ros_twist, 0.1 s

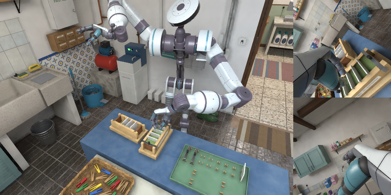R 473 -580 668, 68 -67 -29, -55 -73 39, 119, tips 21 -14 152, 30 130 154, 6 130 155. L 666 -21 163, 34 -14 -93, 29 96 -4, 9, tips 21 -44 154, 30 -73 155, 6 -73 154. Base. Camera 1494 212 1024, -76 -28 -58, -31 95 -5

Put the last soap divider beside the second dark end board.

right_twist: {linear: {x: 0.000, y: 0.000, z: 0.000}, angular: {x: 0.00, y: 0.00, z: 0.00}}
right_gripper: {position: 0.119}
right_thumb: {thumb_x: 0.000, thumb_y: 0.000, thumb_z: 0.000}
right_index: {index_x: 0.000, index_y: 0.000, index_z: 0.000}
right_middle: {middle_x: 0.000, middle_y: 0.000, middle_z: 0.000}
left_twist: {linear: {x: 0.045, y: 0.225, z: 0.000}, angular: {x: 0.01, y: 0.00, z: 0.05}}
left_gripper: {position: 0.008}
left_thumb: {thumb_x: 0.000, thumb_y: 0.000, thumb_z: 0.000}
left_index: {index_x: 0.000, index_y: 0.000, index_z: 0.000}
left_middle: {middle_x: 0.000, middle_y: 0.000, middle_z: 0.000}
cmd_vel: {linear: {x: 0.000, y: 0.000}, angular: {z: 0.00}}
